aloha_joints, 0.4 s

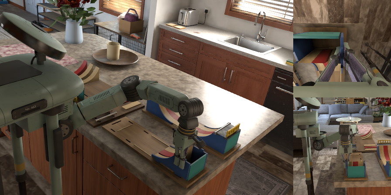R joints 27 115 83 80 67 100 -15, 410 -521 89, 1 -1 -100, -100 10 -1, 5. Torso joints 609. Base. Camera -447 -928 837, 73 51 -46, 62 -78 10
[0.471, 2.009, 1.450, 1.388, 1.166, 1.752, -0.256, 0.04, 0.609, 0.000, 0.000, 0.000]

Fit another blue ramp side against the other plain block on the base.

[0.469, 2.005, 1.453, 1.384, 1.172, 1.752, -0.246, 0.00, 0.609, 0.000, 0.000, 0.000]
